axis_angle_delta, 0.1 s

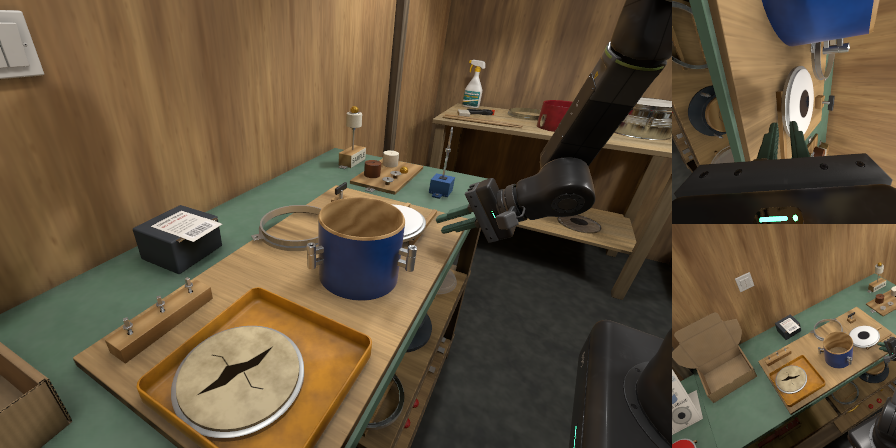R 441 -275 867, 82 2 -57, 56 8 82, 15. Base. Camera 269 395 1230, 48 -72 -49, -82 -57 2

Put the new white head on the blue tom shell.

position: 0.1 0.0 -0.2; rotation: -0.05 -1.00 0.00 1.1
base: 0.0 0.0 0.0
